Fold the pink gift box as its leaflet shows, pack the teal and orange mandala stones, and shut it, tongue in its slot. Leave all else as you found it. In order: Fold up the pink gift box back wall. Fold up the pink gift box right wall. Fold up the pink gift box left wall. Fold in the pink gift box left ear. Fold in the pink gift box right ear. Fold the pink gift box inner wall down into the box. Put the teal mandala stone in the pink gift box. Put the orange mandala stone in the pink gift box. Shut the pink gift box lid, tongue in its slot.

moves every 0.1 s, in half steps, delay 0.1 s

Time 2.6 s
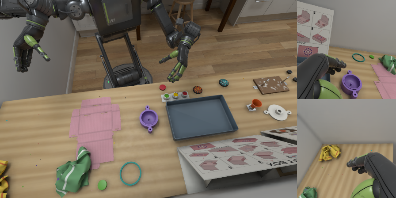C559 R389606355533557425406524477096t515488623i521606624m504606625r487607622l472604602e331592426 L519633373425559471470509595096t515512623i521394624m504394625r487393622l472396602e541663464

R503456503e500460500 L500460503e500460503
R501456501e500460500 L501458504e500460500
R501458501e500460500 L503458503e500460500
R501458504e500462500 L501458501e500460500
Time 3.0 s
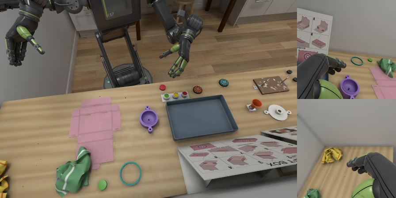C559 R389597355533557425406524477096t515488623i521606624m504606625r487607622l472604602e331583426 L519625374425559471470509595096t515512623i521394624m504394625r487393622l472396602e541655464

R501462504e499466499 L500462503e499462501
R501472501e499476496 L500472503e497468506
R501484501 L500484503e497480506
hold
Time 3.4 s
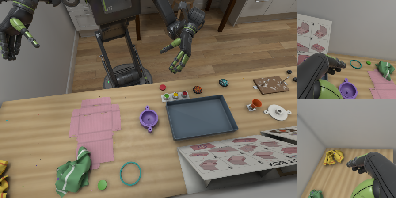C559 R389591355533557425406524477096t515488623i521606624m504606625r487607622l472604602e331576426 L518618373425559471470509595096t515512623i521394624m504394625r487393622l472396602e541647465

hold
L503496503
hold
hold
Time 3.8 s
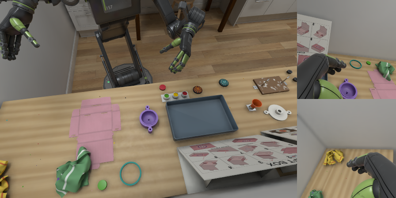C559 R389591355533557425406524477096t515488623i521606624m504606625r487607622l472604602e331576425 L519618373425559471470509595096t515512623i521394624m504394625r487393622l472396602e540646465

Lm500503500
Li498500500m500520498r500513502l500503502
Li496500500m500547483r501546492l502524507
Li495500500m502555459r502561468l506556494
Lm502539454r502549450l507561465
